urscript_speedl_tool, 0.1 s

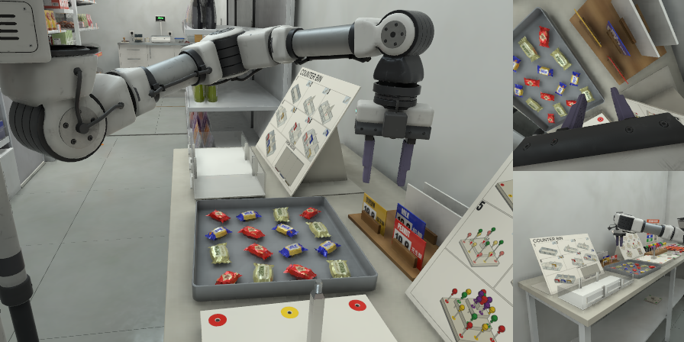R 216 236 627, -1 100 0, 98 1 -21, 44. Base. Camera 1247, 1 35 94, 100 -2 0

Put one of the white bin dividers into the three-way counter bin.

speedl(in_tool([0.119, 0.176, 0.038, 0.03, -0.01, -0.70]), a=5)
rq_move(152)
set_base([0.000, 0.000, 0.00])
